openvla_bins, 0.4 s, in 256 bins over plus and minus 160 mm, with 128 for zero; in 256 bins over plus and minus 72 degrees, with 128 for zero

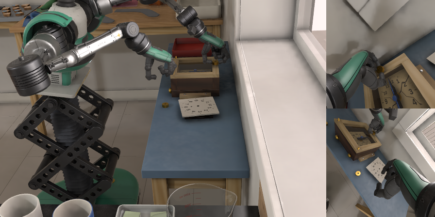R -6 -101 1387, 7 88 47, 93 -22 28, 18, tips 17 24 106, 17 70 108, 6 43 74, -10 40 66, -22 39 60. L 206 -173 1596, 7 88 47, -99 2 10, 11, tips 18 -29 106, 18 -66 107, 6 -43 74, -10 -40 66, -21 -39 60. Base. Camera 1552, -7 -88 -47

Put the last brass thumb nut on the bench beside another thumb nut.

128 128 128 128 128 128 48 128 128 128 128 128 128 128 128 128 128 128 128 128 128 128 127 128 129 125 91 109 0 128 124 126 130 133 125 128 128 126 128 128 126 129 128 126 128 128 128
